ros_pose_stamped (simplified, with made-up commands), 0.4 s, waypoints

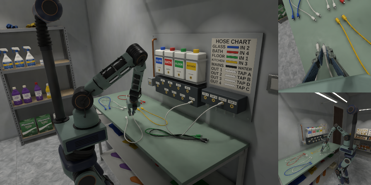R 451 280 63, 14 56 -82, 97 -25 -1, 14. Base. Camera -195 -960 700, 48 82 -32, 85 -52 -6
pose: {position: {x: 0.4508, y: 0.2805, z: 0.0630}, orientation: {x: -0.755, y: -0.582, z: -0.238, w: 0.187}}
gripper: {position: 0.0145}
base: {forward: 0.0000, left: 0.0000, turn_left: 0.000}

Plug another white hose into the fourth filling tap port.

pose: {position: {x: 0.4226, y: 0.2110, z: 0.1246}, orientation: {x: -0.756, y: -0.581, z: -0.236, w: 0.189}}
gripper: {position: 0.0001}
base: {forward: -0.0001, left: 0.0001, turn_left: 0.000}
